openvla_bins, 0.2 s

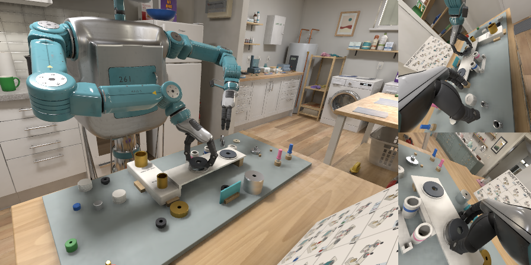R 1 87 690, -4 92 38, 91 20 -37, 54, tips 15 9 124, 23 79 125, 6 79 125. L 109 -39 913, -5 93 37, 8 -37 93, 66, tips 15 -6 125, 24 -87 126, 6 -87 126. Base. Camera 436, 5 -92 -39

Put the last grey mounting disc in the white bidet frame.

128 132 129 128 128 128 105 128 128 128 128 128 128 128 128 128 128 128 128 128 128 128 175 128 128 128 128 128 128 128 128 128 128 128 128
